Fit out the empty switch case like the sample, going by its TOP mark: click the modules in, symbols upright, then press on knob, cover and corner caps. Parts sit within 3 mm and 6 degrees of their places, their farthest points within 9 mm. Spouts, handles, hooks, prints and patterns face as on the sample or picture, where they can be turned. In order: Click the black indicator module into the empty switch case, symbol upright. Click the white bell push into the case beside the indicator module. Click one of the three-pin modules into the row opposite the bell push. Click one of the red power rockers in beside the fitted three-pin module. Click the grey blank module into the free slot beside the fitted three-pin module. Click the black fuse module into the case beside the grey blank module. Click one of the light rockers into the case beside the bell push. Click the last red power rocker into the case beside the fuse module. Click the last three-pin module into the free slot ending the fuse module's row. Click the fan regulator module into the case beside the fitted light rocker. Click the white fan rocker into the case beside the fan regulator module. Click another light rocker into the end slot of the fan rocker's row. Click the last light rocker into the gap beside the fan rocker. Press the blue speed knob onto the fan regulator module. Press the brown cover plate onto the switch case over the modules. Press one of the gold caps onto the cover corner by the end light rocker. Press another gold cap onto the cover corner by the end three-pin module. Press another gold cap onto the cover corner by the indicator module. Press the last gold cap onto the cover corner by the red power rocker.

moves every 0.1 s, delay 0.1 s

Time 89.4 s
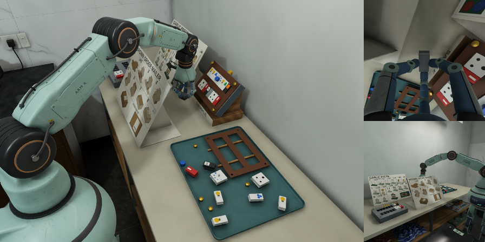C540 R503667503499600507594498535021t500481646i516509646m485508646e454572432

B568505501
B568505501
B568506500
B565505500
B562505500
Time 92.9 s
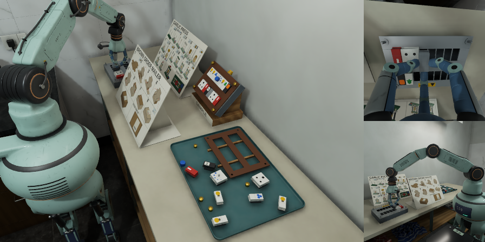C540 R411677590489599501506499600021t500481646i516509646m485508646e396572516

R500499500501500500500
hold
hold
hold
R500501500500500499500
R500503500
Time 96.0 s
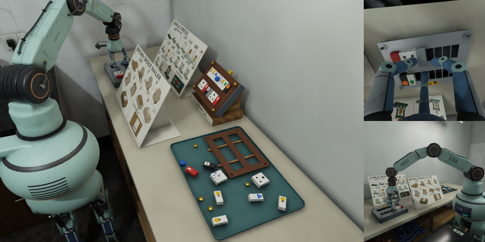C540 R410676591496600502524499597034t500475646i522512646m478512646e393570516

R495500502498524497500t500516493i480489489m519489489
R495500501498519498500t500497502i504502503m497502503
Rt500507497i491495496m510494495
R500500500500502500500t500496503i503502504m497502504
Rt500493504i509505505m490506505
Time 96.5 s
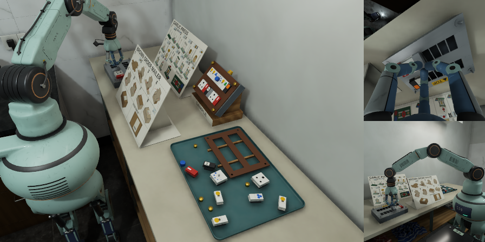C540 R407676592500600500556500583005t500487643i509505641m492504641e391571517

R500503500m489507506
R500507500
R500510500
R500510500i501501501
R500509500
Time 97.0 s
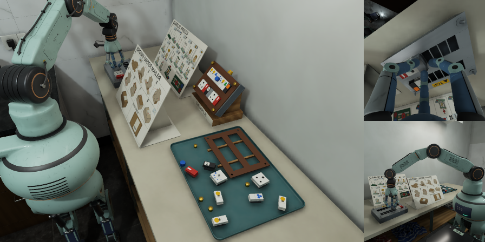C540 R408679592500600500556500583023t500480647i517509646m484509646e391573517

R500509500
R500508500m498501501
R500510500
R500513500
R501515500t500500501m497501502
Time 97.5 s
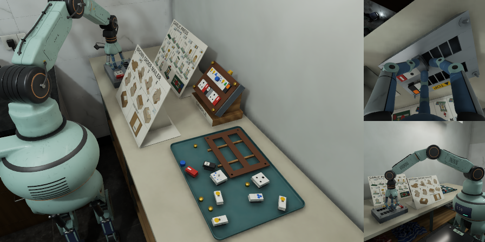C540 R408681592500600500556500583023t500480646i518510647m484509645e391574518

R501512501t500500501
Rm496501502
R500512501
hold
Rm495501503
R501508501t500499502
R501500501
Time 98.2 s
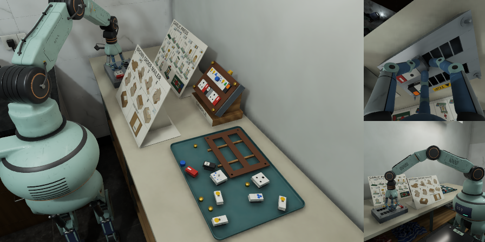C540 R408682592500600500556500583023t500481646i518510647m484510646e391575518

R499490492500503500500m494501503
R496479475500507500500
R498472459501512500500t500492499i507504500m493504499
R503473447500516500500m496503498
R509475442500520500500t500494499
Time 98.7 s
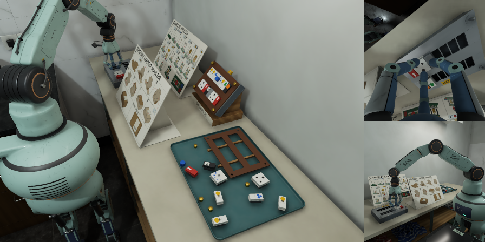C540 R407674582500600500564500577029t500478648i519510647m478511648e390562512

R513477442499522500500
R515478441499524500500
R517478441499525500500
R519478442499527500500
R521479442499529500500
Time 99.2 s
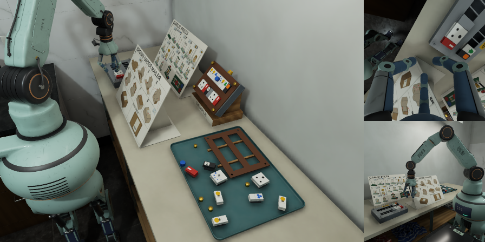C540 R413661551500600501589499545040t500472647i524514647m475514647e391538491

R522481443499530500500
R522482444499530500500
R523482443498531500500
R525483443498532500500
R526484444499533500500
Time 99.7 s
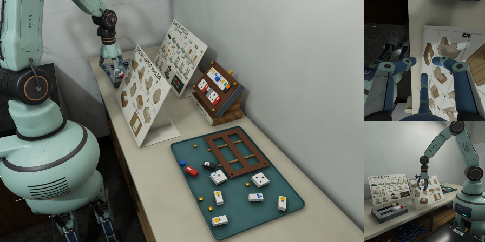C540 R425651520500600501600500490040t500472647i524514647m475514647e390525468

R527485444499534500500
R528486443499535500500
R530487444499535500500
R531488444498535500500
R532490445498534500500
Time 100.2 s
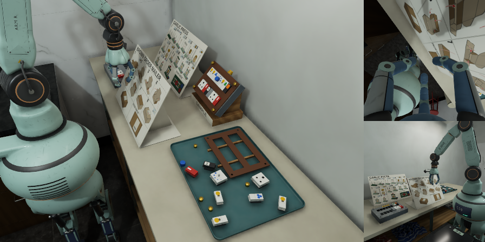C540 R439643489500600501574501433040t500472647i524514647m475514647e387519452

R534492445499534499500
R535494446499534499500
R537497447498533500500
R539499448498532500500
R540503449499531499500
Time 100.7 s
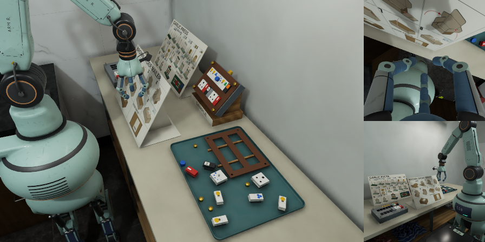C540 R457639459500600501521501402040t500472647i524514647m475514647e392519445

R542506450499530499500
R544510452499529500500
R547515456499528500500
R549521460499527499500
R549525464499525499500
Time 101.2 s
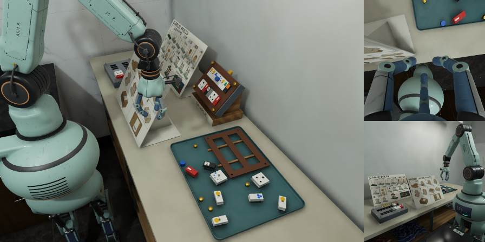C540 R479643433499600501466500406040t500472647i525514647m475514647e412525438

R550530469499523499500
R551534475499521499500
R551538482499518499500
R549541487499515499500
R546542492500510499500
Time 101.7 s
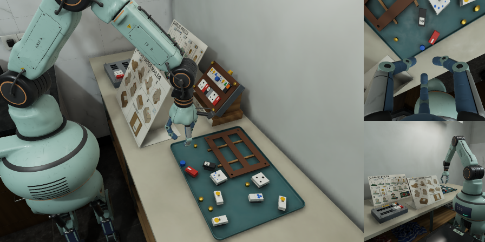C540 R504660418499600500431500427040t500472647i525514647m475514647e438541430

R540538497500504499500
R531530500
R521521501
R512512501
R505505500
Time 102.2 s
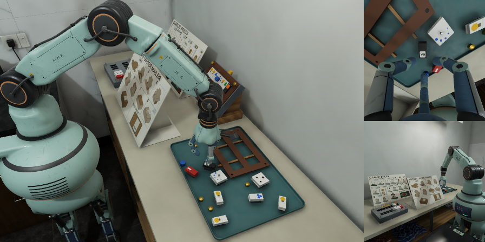C540 R523678416499600500425499434040t500472647i525514647m475514647e454561427

hold
hold
hold
hold
R500504500
R501508501
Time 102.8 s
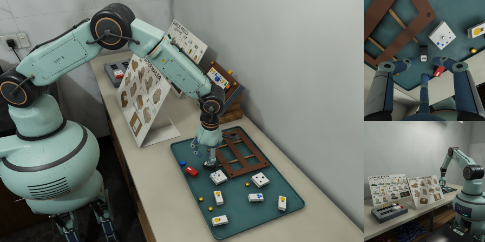C540 R524679416500600500425500434040t500472647i525514647m475514647e455563427

R501513501
R501516500
R501516500
R500514500
R500510500
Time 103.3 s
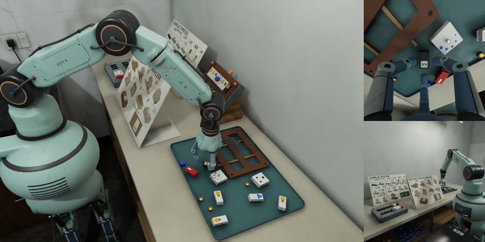C540 R524687416500600500425500434040t500472647i525514647m475514647e458567427

R500507500
hold
hold
Rt500506500i494497500m506497500
Rt500503499i498499499m502499499
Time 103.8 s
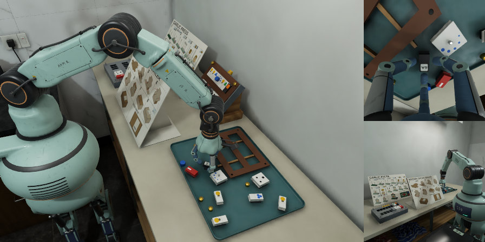C540 R524689416500600500425500434040t500472647i524514647m476514647e459569427

Rt500506498i492496497m508496497
Rt500505500i496497500m504498500
Rt500503501i497499501
Rt500502501i498499501
Rt500497500i501501500m504498500
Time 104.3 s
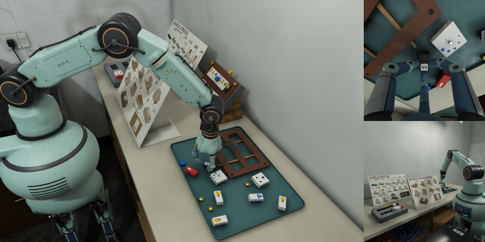C540 R524689416500600500425500434026t500479647i518511647m482510646e459569427

Rt500502499i497498499m503499499
Rt500507498i492495497m507496497
Ri492495496m506496496
Rt500507497i492495496m507496496
Rt500508497i491494496m508495496
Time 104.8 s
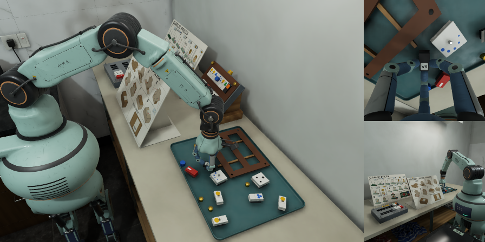C540 R524689416500600500425500434021t500480646i516510646m485509645e459569427

Rt500509496i490493495m510495495
Ri489493494
Rt500509496i489492494
R500499500i488492494m510494495
R500492500t500510496
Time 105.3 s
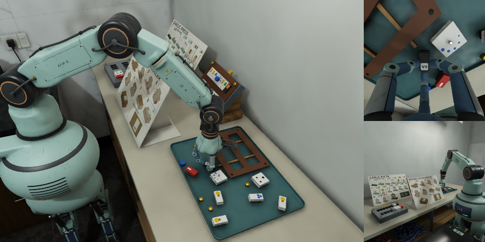C540 R524689416500600500425500434020t500481646i516510646m485509645e459569427

R498482500t500510495m511494494
R491471498500496500500i488491493
R482462497500492500500t500511495
R467460498500486501500i486490492m512493494
R454462501500481501500t500512495
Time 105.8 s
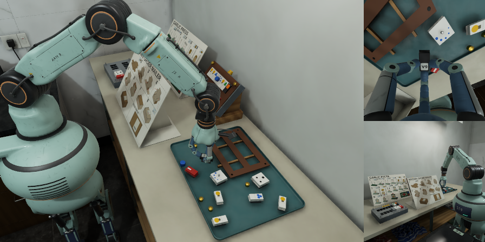C540 R519675415501600500431500428020t500481646i516510646m486509645e453559427

R448464507500478501500t500513494i485489491m513493493
R448467513500476501500
R449469520500473501500
R450470525500471501500
R451472530500470501500
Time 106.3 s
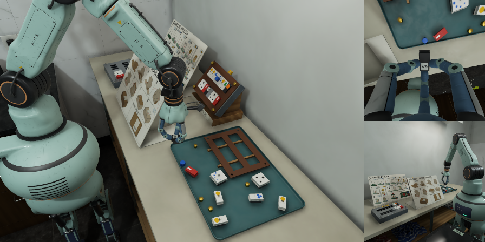C540 R492656422501600500469500405020t500481646i516510646m486509645e431535432

R452475534500468502500
R455478539500467502500
R457481542501466501500
R459483545501464501500
R461485547501464502500
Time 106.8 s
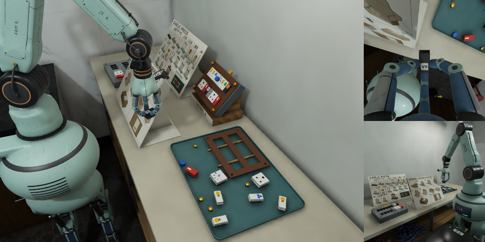C540 R468644442501600500529499404020t500481646i516510646m486509645e405522441

R463489549500464502500
R466492550501463501500
R468494551501464501500
R469495552501464501500
R471498552501464502500
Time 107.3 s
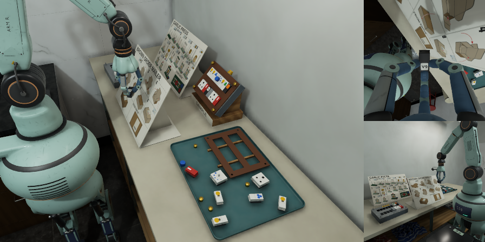C540 R449638469500600499583499444020t500481646i516510646m486509645e388518446

R473500554502463502500
R475502555502464501500
R475504556501464501500
R475506558501464501500
R476508559502464501500
